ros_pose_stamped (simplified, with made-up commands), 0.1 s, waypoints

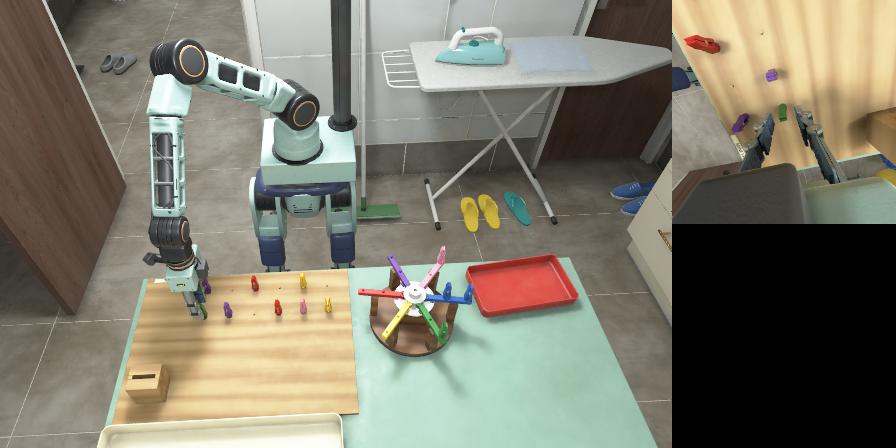R 453 -259 70, 1 -1 -100, 100 1 1, 38. Base. Camera 1163 82 1131, -67 1 -74, 4 100 -2
pose: {position: {x: 0.4528, y: -0.2588, z: 0.0697}, orientation: {x: 0.704, y: 0.711, z: 0.000, w: 0.004}}
gripper: {position: 0.0384}
base: {forward: 0.0000, left: 0.0000, turn_left: 0.000}

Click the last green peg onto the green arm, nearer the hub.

pose: {position: {x: 0.4530, y: -0.2559, z: 0.0555}, orientation: {x: 0.704, y: 0.711, z: 0.000, w: 0.004}}
gripper: {position: 0.0004}
base: {forward: 0.0000, left: -0.0004, turn_left: 0.000}
